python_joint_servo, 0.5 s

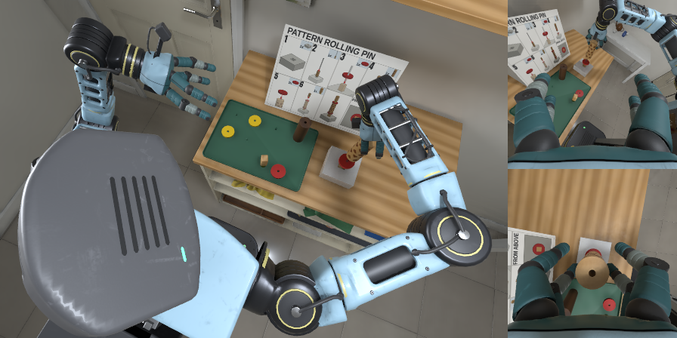R joints 107 51 -108 94 79 -97 -150, 530 -344 247, 9 -41 -91, -98 -19 -1, 61, tips 19 -39 131, 19 39 131, -19 27 133, -19 -27 134. L joints 37 32 0 139 -89 92 -67, 373 85 429, 30 -84 -44, -80 -47 36, 112, tips 19 66 131, 19 -66 131, -19 -66 131, -19 66 131. Torso joints 813. Base. Camera 98 -128 894, 31 9 -95, 41 -91 4
right.servo_j([1.870, 0.883, -1.882, 1.634, 1.370, -1.688, -2.622])
right.gripper.move(0.061)
right.move_thumb(0.019, -0.039, 0.131)
right.move_index(0.019, 0.039, 0.131)
right.move_middle(-0.019, 0.027, 0.133)
right.move_ring(-0.019, -0.027, 0.134)
left.servo_j([0.642, 0.554, 0.007, 2.420, -1.555, 1.600, -1.167])
left.gripper.move(0.112)
left.move_thumb(0.019, 0.066, 0.131)
left.move_index(0.019, -0.066, 0.131)
left.move_middle(-0.019, -0.066, 0.131)
left.move_ring(-0.019, 0.066, 0.131)
torso.move(0.813)
base.move(0.000, 0.000, 0.000)

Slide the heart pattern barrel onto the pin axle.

right.servo_j([1.773, 0.884, -1.909, 1.641, 1.309, -1.595, -2.576])
right.move_middle(-0.019, 0.014, 0.131)
right.move_ring(-0.019, -0.014, 0.131)
left.servo_j([0.641, 0.554, 0.008, 2.421, -1.555, 1.600, -1.167])
